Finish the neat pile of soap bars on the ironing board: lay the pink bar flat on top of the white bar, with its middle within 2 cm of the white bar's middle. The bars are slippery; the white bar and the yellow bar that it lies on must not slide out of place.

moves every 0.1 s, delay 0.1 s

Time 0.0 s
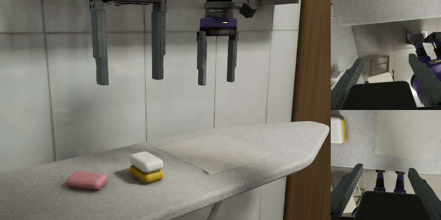C513 R529530453500600500583500556080e621485411 L486517377500600500583500556080e582479350

hold
L497502505500498500500
L492506514500494500500
L486510523500491500500
L481514529500490500500
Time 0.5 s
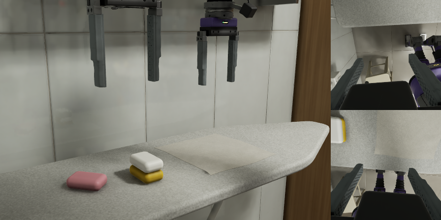C513 R529530453500600500583500556080e621485411 L484519381500600500579500561080e580479350

L478517534500490500500
L477520537500490500500
L477522539501489500500
L477523538501489500500
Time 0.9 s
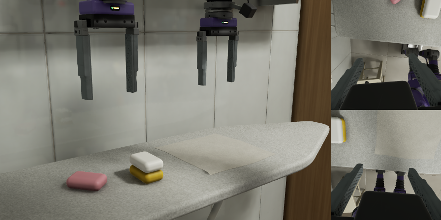C513 R529530453500600500583500556080e621485411 L474527396500600499569500573080e568479353

L477525537500489500500
L478528535500489500500
L479531534501489501500
L480534532501489501500
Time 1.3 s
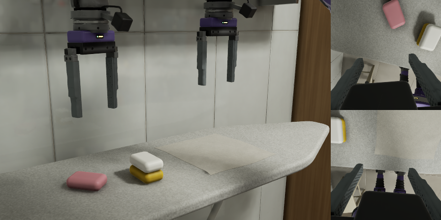C513 R529530453500600500583500556080e621485411 L465538411500600499556500583080e556482360

L482537528500489500500
L485540525500489500500
L488541520501489500500
L491540514501490500500
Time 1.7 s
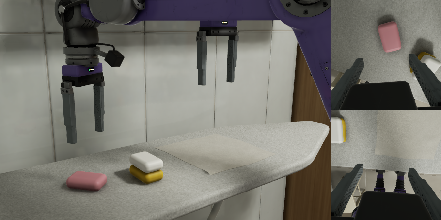C513 R529530453500600500583500556080e621485411 L458555423500600500541500591080e546487367

L495536508500491500500
L498530505500491500500
L499519502500493500500
L500508500
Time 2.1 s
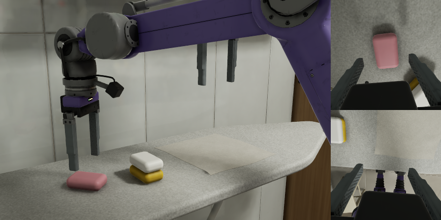C513 R529530453500600500583500556080e621485411 L456569427500600500528500596080e542490370

hold
hold
L500501500
L500508500
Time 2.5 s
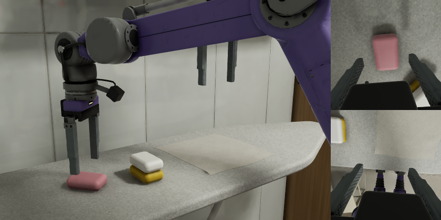C513 R529530453500600500583500556080e621485411 L456570426500600500527500596080e541490370

L500515500
L500520501
L501521501
L501517500
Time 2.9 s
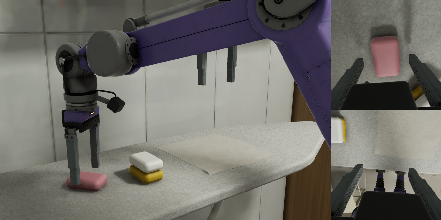C513 R529530453500600500583500556080e621485411 L456577427500600500527500596080e541491371

L500512499
hold
L500502500
L500500500500500500460
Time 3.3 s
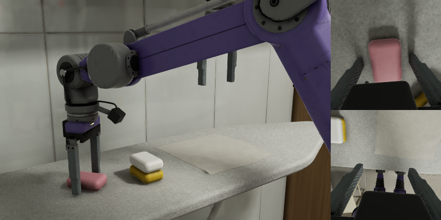C513 R529530453500600500583500556080e621485411 L456581426500600500527500596080e540492371

L500500500500500500460
L500500500500500500460
L500500500500500500460
L500500500500500500460
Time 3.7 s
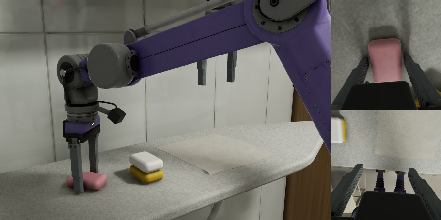C513 R529530453500600500583500556080e621485411 L456582426500600500527500596054e540492371

L500500500500500500490
L500500500500500500490
L500500500500500500490
hold
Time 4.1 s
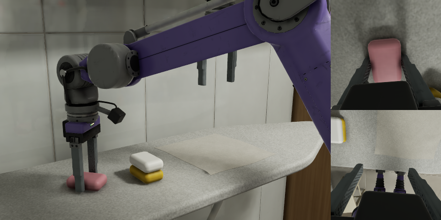C513 R529530453500600500583500556080e621485411 L456582426500600500527500596051e540492371

hold
hold
hold
L501491500500504500500
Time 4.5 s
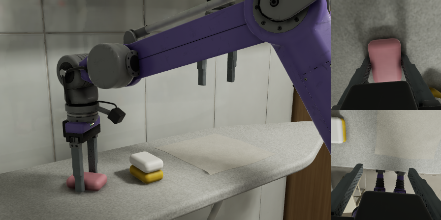C513 R529530453500600500583500556080e621485411 L456582426500600500527500596051e540492371

L502481501500509500500
L507472503500512500500
L513466505500515500500
L523464508500517500500
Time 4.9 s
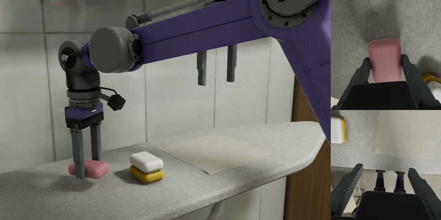C513 R529530453500600500583500556080e621485411 L457574427500600500537500593051e542490370

L532467510500517500500
L539475513500517500500
L542484515500518500500
L542494515500518500500
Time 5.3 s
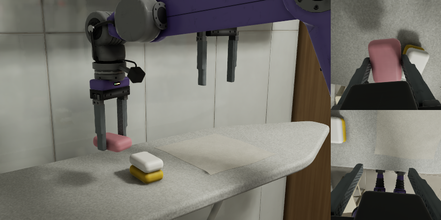C513 R529530453500600500583500556080e621485411 L472560432500600500562500578051e550486367

L539502514500517500500
L528509510500516499500
L517513506500514499500
L508510503500508499500
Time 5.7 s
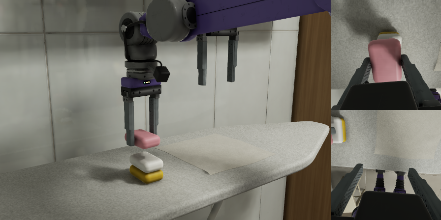C513 R529530453500600500583500556080e621485411 L486562437500600500580500560051e558483363

hold
hold
hold
L499504500
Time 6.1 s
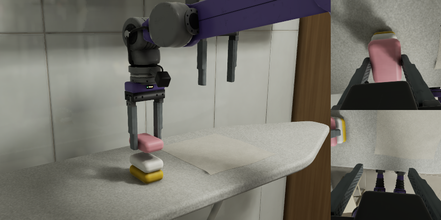C513 R529530453500600500583500556080e621485411 L488563438500600500582500557051e558483363

L499509500
L500510500
L500508500
L500506500
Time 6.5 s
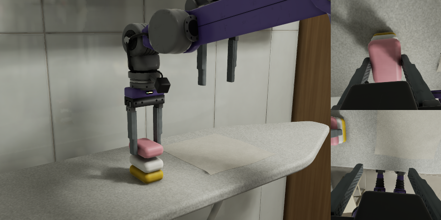C513 R529530453500600500583500556080e621485411 L488567438500600500582500557051e558483364

L500504500
L500502500
L500501500
hold
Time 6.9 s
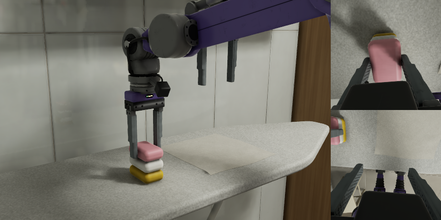C513 R529530453500600500583500556080e621485411 L488569438500600500582500557051e557483364

hold
L500500500500500500529
hold
hold
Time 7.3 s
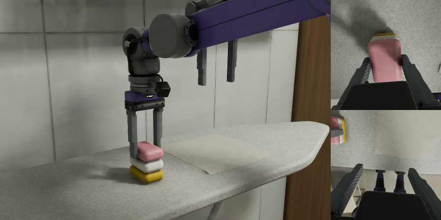C513 R529530453500600500583500556080e621485411 L488569438500600500582500557058e557483364

hold
hold
hold
L500494500
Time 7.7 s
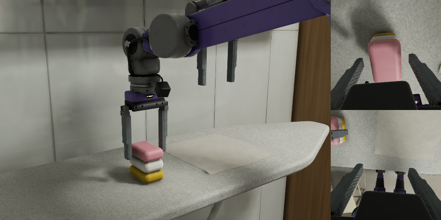C513 R529530453500600500583500556080e621485411 L488569438500600500582500557080e557483364

L500482499
L502469497
L504458494
L507454491
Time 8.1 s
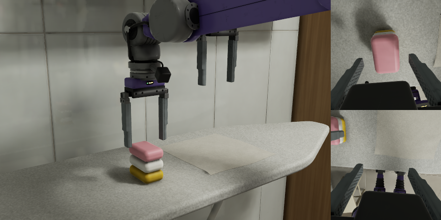C513 R529530453500600500583500556080e621485411 L488559437500600500582500557080e559482363

L509456487
L510464485
L510473486
L507484490
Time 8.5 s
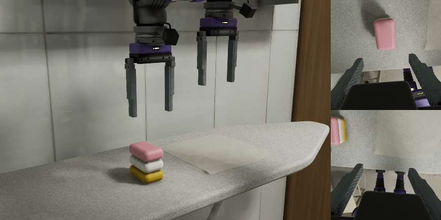C513 R529530453500600500583500556080e621485411 L492542431500600500582500557080e563480358

L503493495
hold
hold
hold
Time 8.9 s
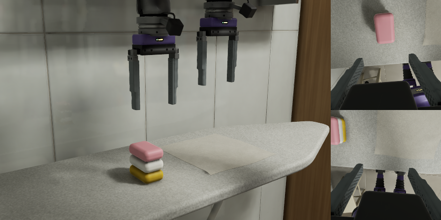C513 R529530453500600500583500556080e621485411 L493539429500600500582500557080e565480355

hold
hold
hold
hold
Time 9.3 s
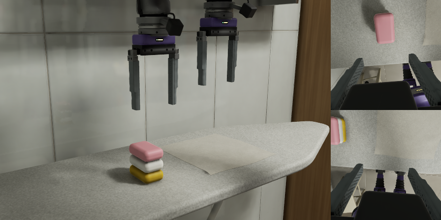C513 R529530453500600500583500556080e621485411 L493539429500600500582500557080e565480355

hold
hold
hold
hold
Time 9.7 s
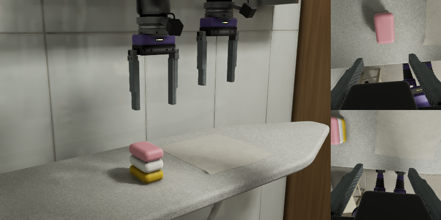C513 R529530453500600500583500556080e621485411 L493539429500600500582500557080e565480356

hold
hold
hold
hold
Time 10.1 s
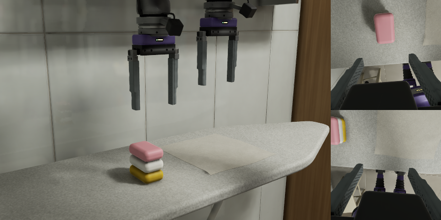C513 R529530453500600500583500556080e621485411 L493539429500600500582500557080e565480356

done
